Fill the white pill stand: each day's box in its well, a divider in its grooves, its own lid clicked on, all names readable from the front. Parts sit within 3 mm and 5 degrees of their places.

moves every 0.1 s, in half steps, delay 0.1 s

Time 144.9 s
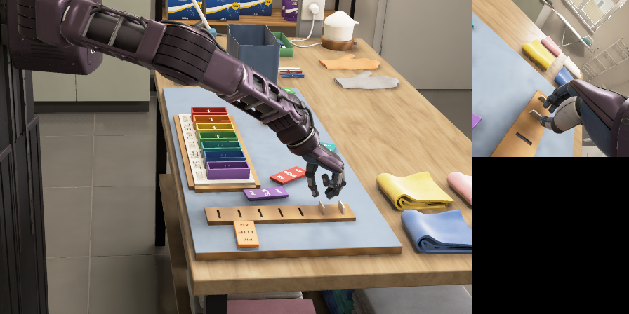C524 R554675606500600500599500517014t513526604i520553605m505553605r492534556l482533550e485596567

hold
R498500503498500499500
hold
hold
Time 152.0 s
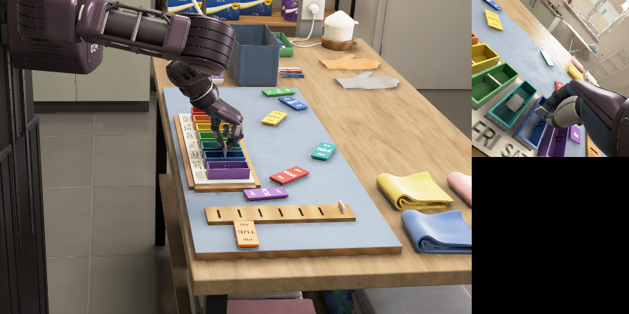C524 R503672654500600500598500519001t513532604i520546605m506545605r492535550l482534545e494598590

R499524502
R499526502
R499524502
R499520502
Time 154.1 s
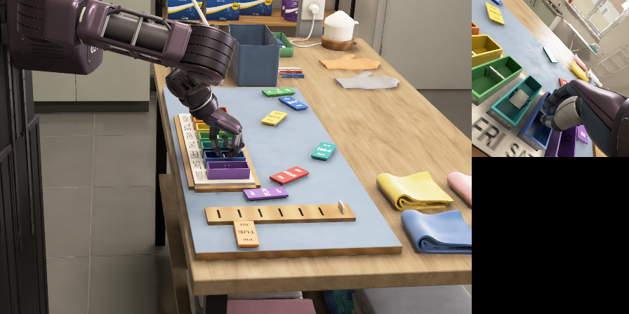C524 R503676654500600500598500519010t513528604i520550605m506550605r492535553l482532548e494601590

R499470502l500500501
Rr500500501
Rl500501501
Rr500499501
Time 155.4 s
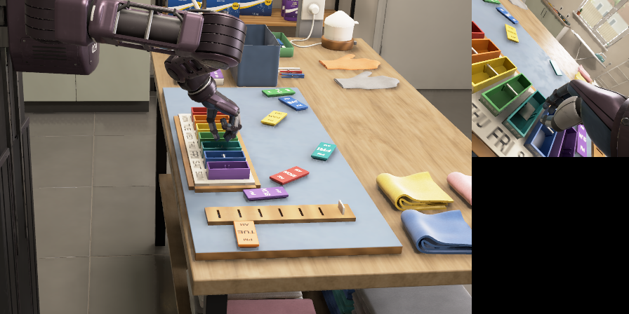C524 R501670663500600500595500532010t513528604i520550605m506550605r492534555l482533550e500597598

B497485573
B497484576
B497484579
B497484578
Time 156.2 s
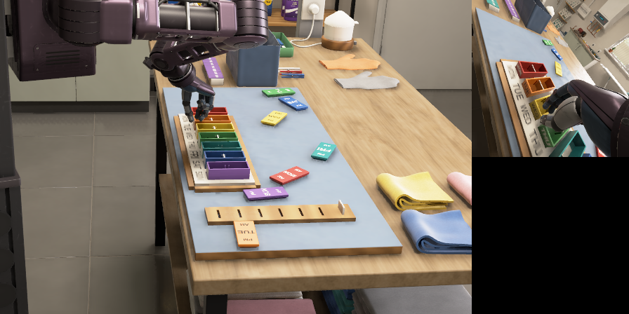C524 R483670690500600500572500570010t513528604i520550605m506550605r492534555l482533550e510597631

B497488558
B498490549
B498492540
B499494530
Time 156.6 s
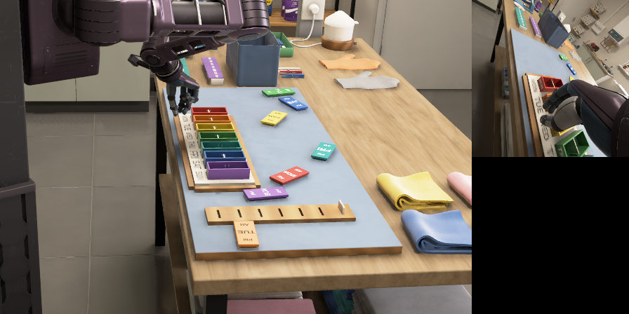C524 R473670698500600500558500581010t513528604i520550605m506550605r492534555l482533550e510597645

B499496518
B500499508
hold
hold
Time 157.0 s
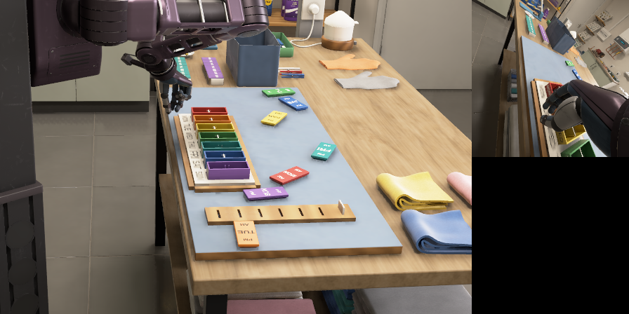C524 R469670701500600500553500585010t513528604i520550605m506550605r492534555l482533550e510597650

hold
hold
R511500488500494500500t500498500i500502500m500502500
R525500476500486500500t500495500i500506500m500505500
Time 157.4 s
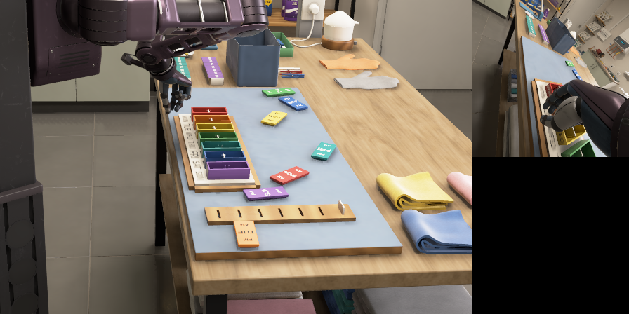C524 R469670701500600500553500585010t513528604i520550605m506550605r492534555l482533550e510596649

R550500457500474500500
R568500443500464500500t500495500i500505500m500505500
R578500433500458500500t500495500i500505500m500505500e554480368
R580500430500456500500t500495500i500505500m500505500e545492349
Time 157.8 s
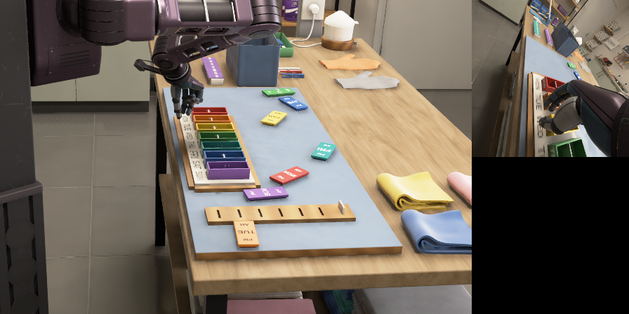C524 R478670693500600500538500592020t513523604i520556605m506556605r492534555l482533550e517593636

R580500430500456500500t500494500i500506500m500506500e531498346
R579502432500456500500t500495500e514494361
R578500433500456500500t500494500i500506500m500506500
R572500437500458500500t500495500e495462419
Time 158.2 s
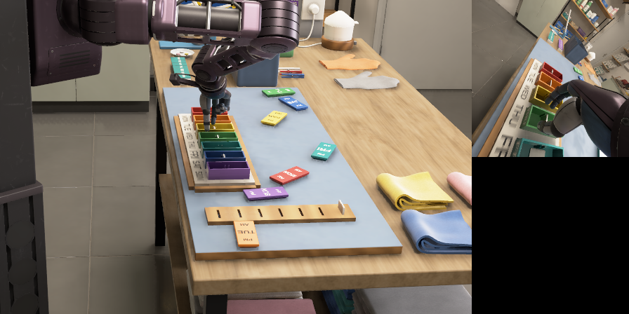C524 R495671679500600500508500600033t513517604i520562605m506562605r492534555l482533550e524592607

R558498453500468500500t500493500i500507500m500507500e495460454
R540500470500478500500t500494500e496466482
R520500487
R505500496
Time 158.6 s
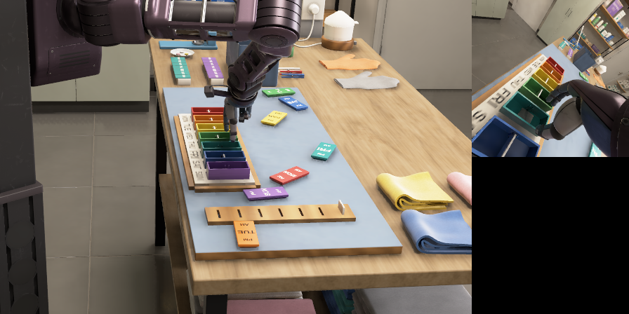C524 R507671668500600501485499599047t513510604i520570605m506569605r492534555l482533550e523584596

hold
hold
R496512502t500502500
R495524506t500507500i499497500m499497500e503528500
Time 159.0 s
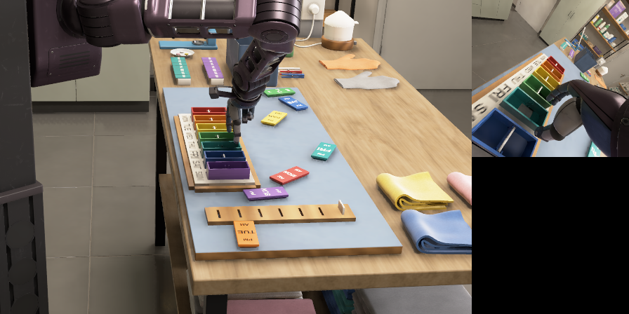C524 R508671668500600500484500599050t513508604i520571605m506570605r492534555l482533550e523583596

R496526505t500503500i500497500e502534501
R498520503t500506500i500497500e501528496
R497518500t500499500i500499500m500499500e500524493
R497516500
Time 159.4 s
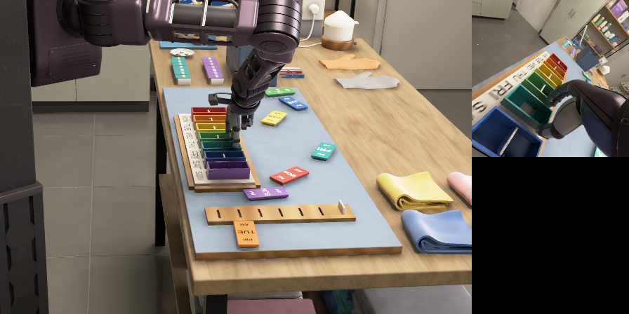C524 R508675668500600500484500599043t513513604i520568605m505568605r492534555l482533550e523589596

R498512499e498518496
Re500508497
Rm500502500
Rt500506500i500494500m500495500
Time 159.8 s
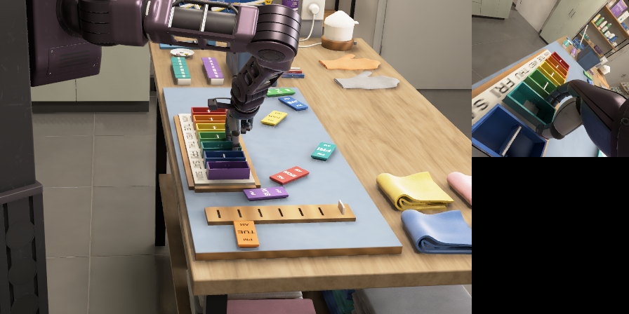C524 R508678668500600500484500599043t513512604i520568605m505566605r492534555l482533550e523592595

Rt500502500i500498500m500499500
Rt500507500i500497500m500497500r500500499l500500499
Rt501511498i500496499m500495499r500500498l500500498
Rt501515497i499494499m500494498r500500497l501500498
Rt501513497m500493498l501501498
Rt501514497i499492499m500491498r500500498l501501498
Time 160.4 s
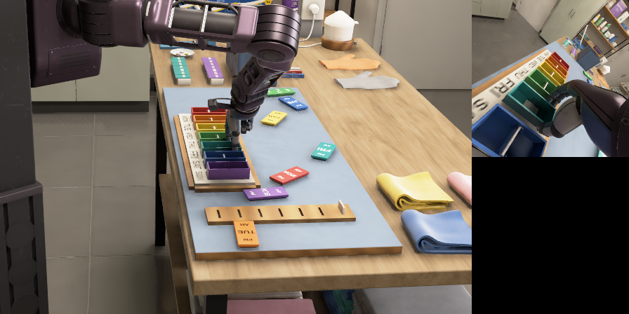C524 R508678668500600500484500599036t513516604i520564605m505564605r492534553l482533548e523592595

Rr500500498l500500498
Rr500500498l500500498
Rr500500498l500500498
R497494500e500498497
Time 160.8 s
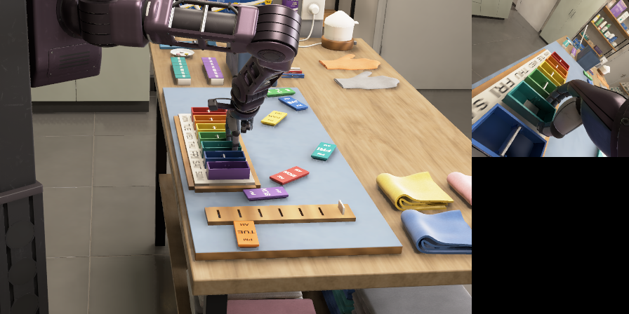C524 R508678668500600500484500599035t513516604i520564605m505564605r492534551l482534545e523592595

R497482500r500501498l500501498e499494492
R499468502e499492482
R499460502e496488479
R497458500e496488475
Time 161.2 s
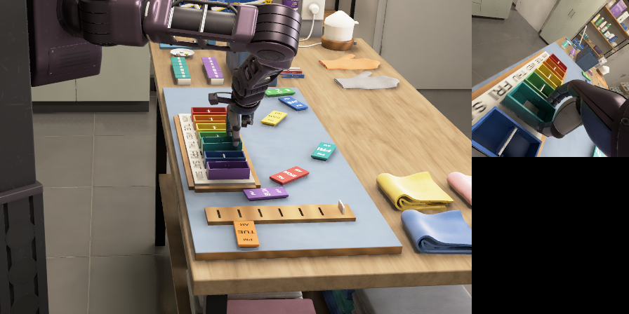C524 R508673668500600500484500599035t513516604i520564605m505563605r492534548l482535543e523591593

R496458502t500515497i500493499r499501499e496492479
R498464503494492498500e498490489
R501474506485480496500e502486514
R504486511481472496500e505488536
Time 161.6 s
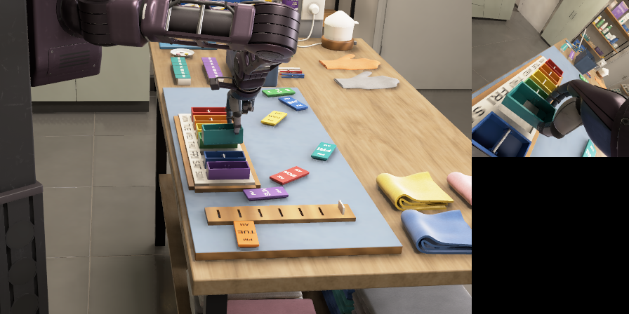C524 R508666668501600497480503598035t513516604i520564605m505564605r491535548l482535543e522589590

R507496518479468494500e506498545
R512498524479468492500e506500552
R517502528478468489500
R520502533478468489500
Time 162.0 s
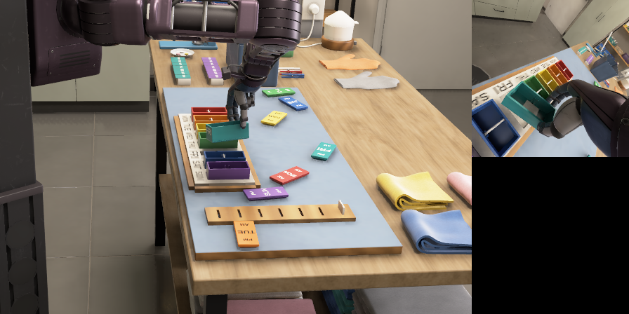C524 R511665671508598484460518590035t512516604i520564605m505564605r491535548l482535543e523588598

R522502537481470488500
R526502539481468486500
R527500538481468486500
R525500536482468484500
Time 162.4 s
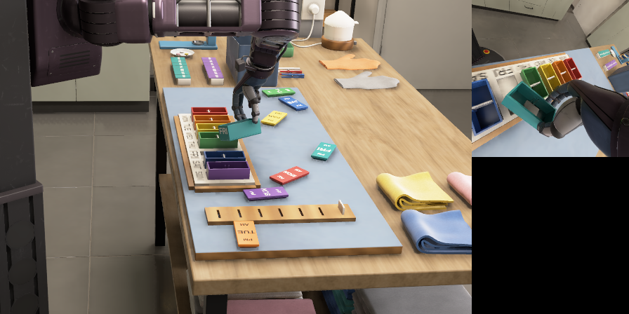C524 R517665679521594473443534575035t512516604i520564605m505564605r491535548l482535543e523588613

R525502536485470484500
R524502538485470484500
R524502538486468482500
R524502538486468479500
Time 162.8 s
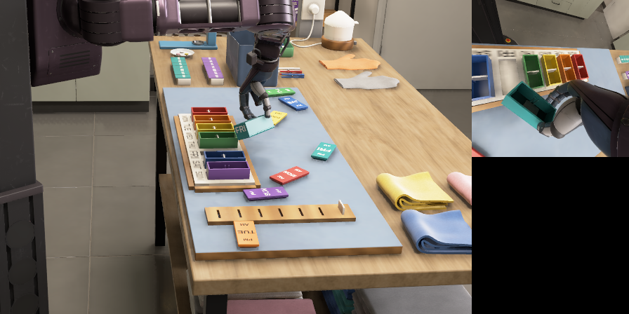C524 R524666687539587469432550554035t512516604i520564605m505564605r491535548l482535543e520589630

R525502536487468478500e474496561
R524502535488468479500
R523500532491468478500
R521502528491468478500
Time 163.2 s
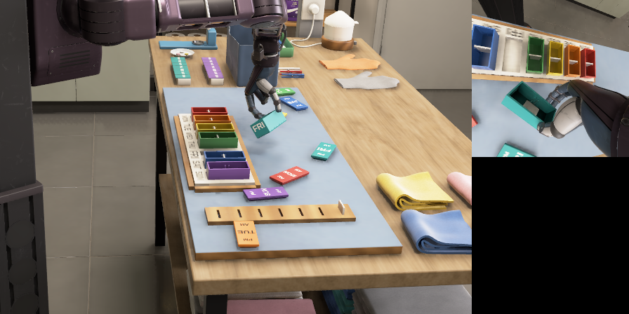C524 R529666693555578472430562536035t512516604i520564605m505564605r491535548l482535543e516589639

R519502524492468477500
R513502520492468477500t502515497r500501499
R506502515495468476500
R502502507495468476500
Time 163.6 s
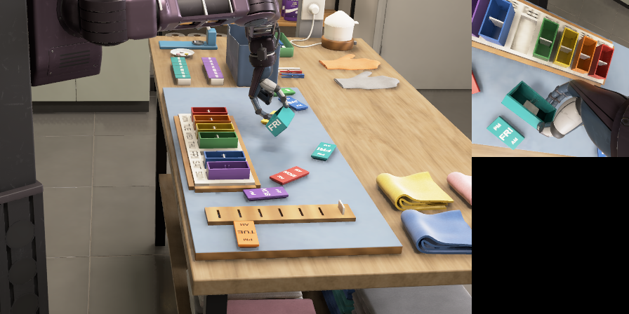C524 R534667698572567482435574516035t513516604i520564605m505563605r491536547l482535543e512590646

R499502502497468478500e501498498
R496500499498468476500
R495500496500470477500e507496488
R495500496501470476500e510506483
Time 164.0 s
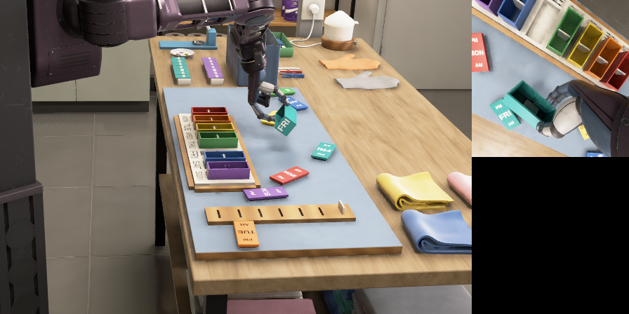C524 R534667699584554499446584501035t514516604i520564605m505563605r491536547l482535543e512589647

R496502495502468477500
R498502496504468478500
R498502496504468478500e513510480
R498502496505468476500
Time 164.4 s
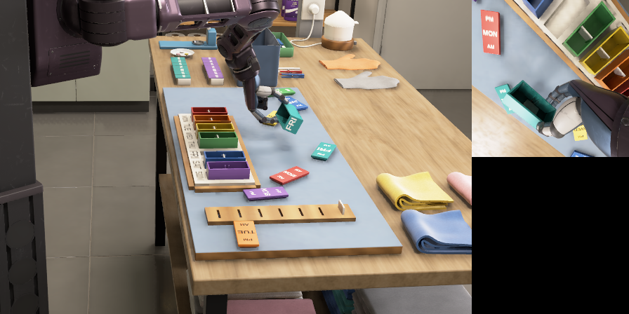C524 R535667699590540519461592492035t514516604i520564605m505563605r491536547l482535543e514589643

R496502495507468478500
R496500495508468479500t500515497
R498500496510468477500
R498502496511470478500e518536456
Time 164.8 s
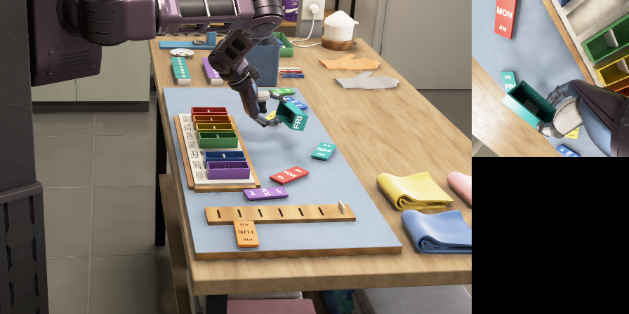C524 R535667699588524541478597490035t514516604i520564605m505563605r491536547l482535543e516591639

R498502496513468480500e520552443
R499502494513468480500e518550439
R500502497514468481500e514538445
R500502497516468482500
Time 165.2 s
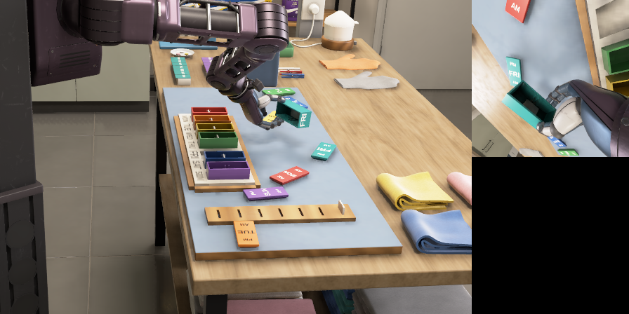C524 R535667699579508561493600495035t513516604i520564605m505563605r491536547l482535543e520599629

R501500498516468482500
R501502496518468483500
R501502496518468483500
R501502496518468486500
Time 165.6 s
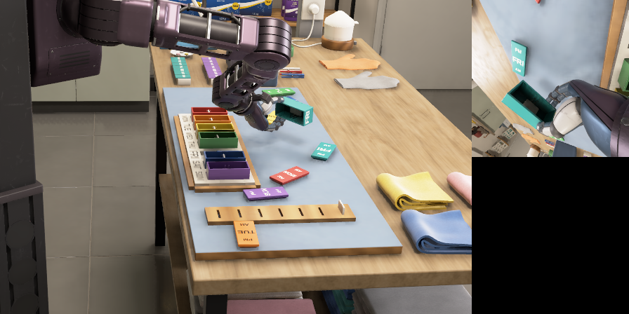C524 R535667699564492577505600507035t513516604i520564605m505563605r491536547l482535543e521604620

R501502498520468487500
R503502500521466488500
R501502498521468488500
R501500498521468488500
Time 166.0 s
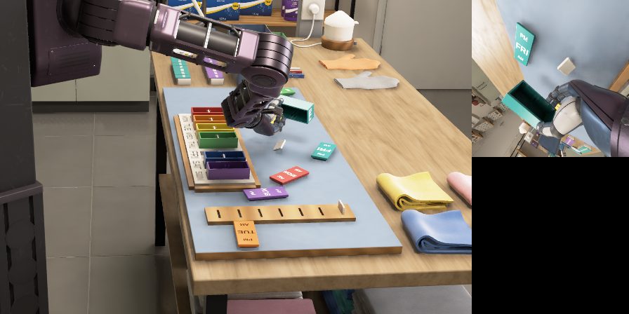C524 R535667699544475587510597522035t513516604i520564605m505563605r491536547l482535543e521609611

R503500500523468490500t499515497
R503500500523468492500
R503502500522468494500
R502502501522468494500
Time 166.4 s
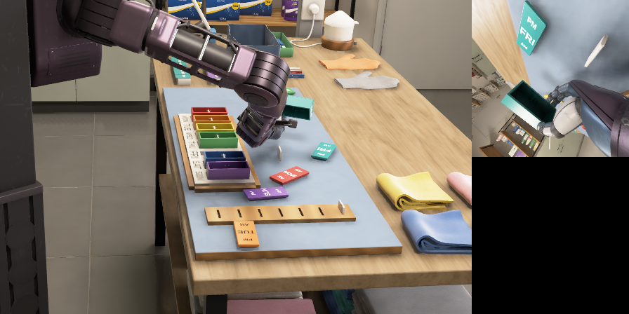C524 R535667699523459589509591539035t512516604i520564605m505564605r491536547l482535543e519616604

R500504503524468495500
R496502502517472498500
R494500501508484499500
R497498500
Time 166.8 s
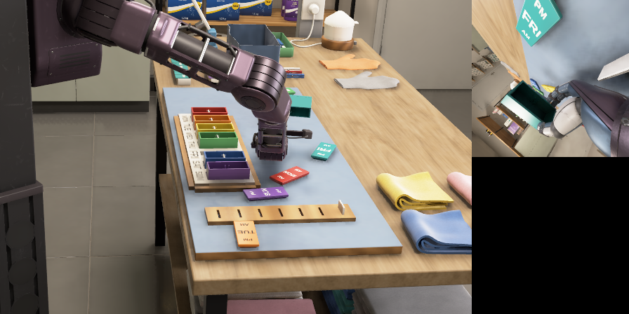C524 R535667699504448585502585552035t512516604i520563605m505564605r491536547l482535543e518620607

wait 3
Rt501514497
hold
R496496502
hold
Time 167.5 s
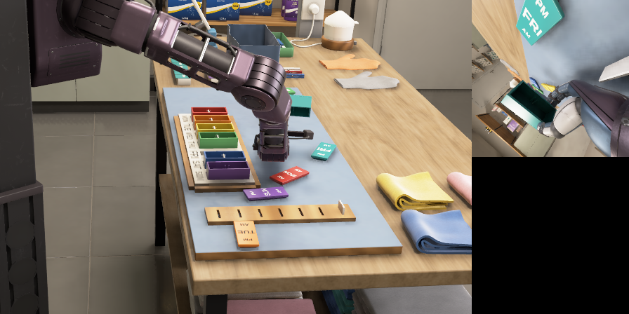C524 R535667699503447585502585553035t512516604i520563605m505564605r491536547l482535543e518620608

hold
hold
R498490499492514501500
R497480498482528501500
R492474497476532502500
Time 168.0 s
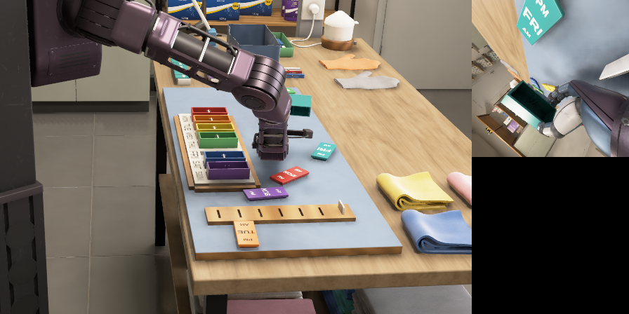C524 R535666699509450586505587550035t512516604i520563605m505563605r491536547l482535543e519619604

R490476500476532505500t502515497e505482476
R490484503478532506500e510470503
R493492502477532508500e513464522
R493498502476532509500
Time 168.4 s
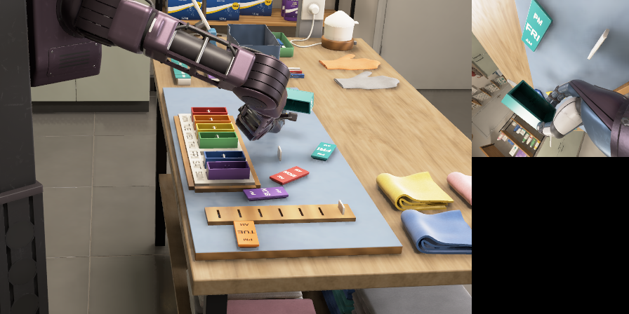C524 R535663699528463589510593536035t513516604i520563605m505563605r491536547l482535543e520615601

R494498501477534510500
R494496501477534510500
R495496504479534512500
R495496504479534514500
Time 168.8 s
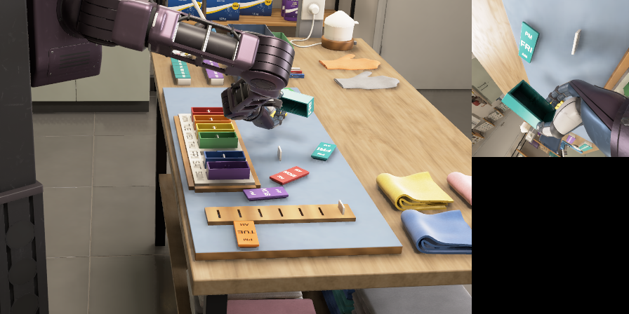C524 R534663699550480585510598518035t513516604i520563605m505563605r491536547l482535543e522609608

R496496502479534514500
R495496504481534516500
R495496504482534517500
R496496505484534518500
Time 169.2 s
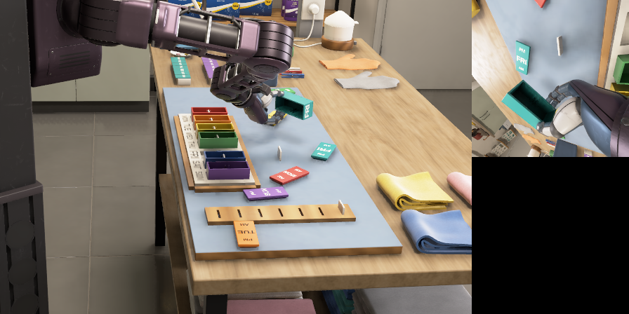C524 R534663699569498572502600502035t514516604i520563605m505563605r491536547l482535543e522604618

R496494505486536519500
R495494506486534519500
R495496504487534520500
R496494505489534522500e489480542
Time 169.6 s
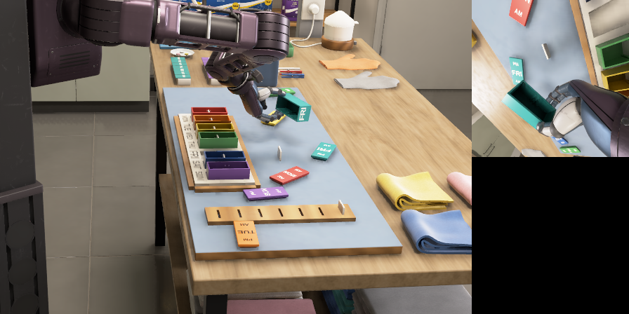C524 R534663699583515553488599492035t514516604i520563605m505563605r491536547l482535543e520601626

R496496505490534520500t500515497e488470543
R495494504492532521500e487472540
R493496500493532522500e487466538
R489496494492534524500e486462535
